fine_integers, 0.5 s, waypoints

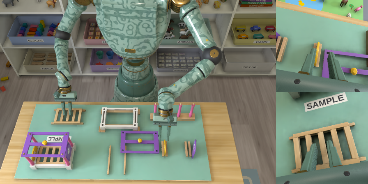R 480 -303 51, 56 8 -82, 14 -99 0, 22. L 587 238 113, 59 6 -80, 10 -99 1, 27. Base. Camera 1188 224 1273, -59 -11 -80, -15 99 -2
47959,-30335,5112,-29484,-2041,-9231,2246,58683,23810,11319,-29543,-1520,-9775,2723,0,0,0

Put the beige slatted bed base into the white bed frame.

48156,-30304,3512,-29427,-1996,-9188,2148,58719,23747,11361,-29546,-1519,-9776,2723,-12,12,1
